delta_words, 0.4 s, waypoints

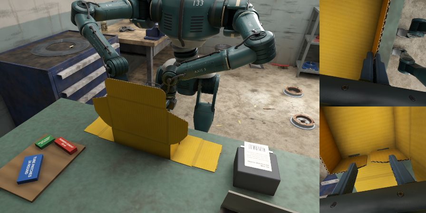R -149 507 708, -1 100 -2, -38 -2 -93, 62. L -1 542 739, -20 98 8, 40 1 92, 3. Base. Camera 592, 0 55 84, 100 0 0

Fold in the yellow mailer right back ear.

R down 13 away 5 tipaway 1 close 12 L down 9 tipaway 0 close 2 B500500500
